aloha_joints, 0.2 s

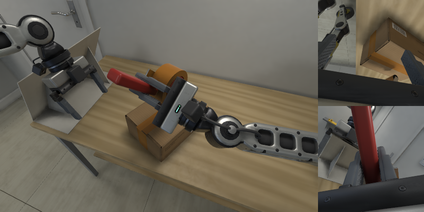R joints 46 43 -78 127 -62 -21 -117, 387 47 332, 49 85 20, 49 -46 74, 23. L joints 85 54 -89 95 108 -81 -75, 440 208 216, -15 -33 -93, 91 -41 0, 110. Torso joints 470. Base. Head 0 49. Camera 119 1 560, 66 0 -75, 0 -100 0
[1.481, 0.939, -1.555, 1.656, 1.877, -1.417, -1.317, 1.00, 0.797, 0.751, -1.360, 2.223, -1.074, -0.368, -2.038, 0.21, 0.470, 0.000, 0.000, 0.000, 0.000, 0.849]

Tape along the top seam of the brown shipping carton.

[1.467, 0.887, -1.557, 1.695, 1.823, -1.321, -1.059, 0.91, 0.917, 1.001, -1.343, 2.261, -0.908, -0.091, -1.883, 0.00, 0.470, 0.000, 0.000, 0.000, 0.000, 0.848]
